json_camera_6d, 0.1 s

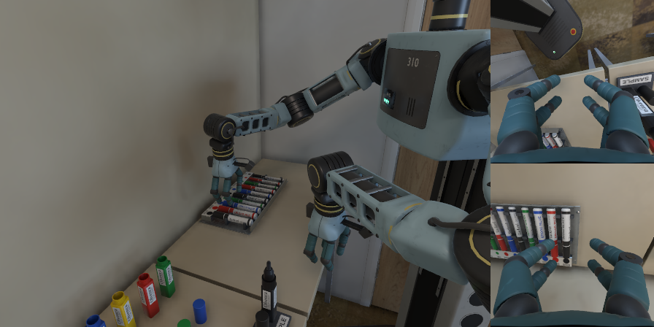R -49 92 895, 8 85 51, -38 51 -77, 49, tips 18 -33 131, 19 33 131, -19 32 131, -19 -33 131. L 184 202 655, 12 85 52, -65 46 -61, 33, tips 19 24 131, 19 -25 131, -19 -25 131, -19 25 131. Base. Camera 576, -4 -92 -40
{"right": {"position": [-0.049, 0.092, 0.895], "rotation": [0.921, 0.130, -0.367, -0.380, 0.505, -0.775], "gripper": 0.049, "thumb": [0.018, -0.033, 0.131], "index": [0.019, 0.033, 0.131], "middle": [-0.019, 0.032, 0.131], "ring": [-0.019, -0.033, 0.131]}, "left": {"position": [0.184, 0.202, 0.655], "rotation": [0.754, 0.262, -0.602, -0.646, 0.460, -0.610], "gripper": 0.033, "thumb": [0.019, 0.024, 0.131], "index": [0.019, -0.025, 0.131], "middle": [-0.019, -0.025, 0.131], "ring": [-0.019, 0.025, 0.131]}, "base": [0.000, 0.000, 0.000]}

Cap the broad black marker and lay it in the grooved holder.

{"right": {"position": [-0.052, 0.079, 0.890], "rotation": [0.921, 0.125, -0.370, -0.385, 0.451, -0.806], "gripper": 0.050, "thumb": [0.018, -0.033, 0.131], "index": [0.019, 0.033, 0.131], "middle": [-0.019, 0.033, 0.131], "ring": [-0.019, -0.033, 0.131]}, "left": {"position": [0.184, 0.202, 0.655], "rotation": [0.754, 0.262, -0.602, -0.646, 0.459, -0.610], "gripper": 0.033, "thumb": [0.019, 0.025, 0.131], "index": [0.019, -0.025, 0.131], "middle": [-0.019, -0.024, 0.131], "ring": [-0.019, 0.025, 0.132]}, "base": [0.000, 0.000, 0.000]}
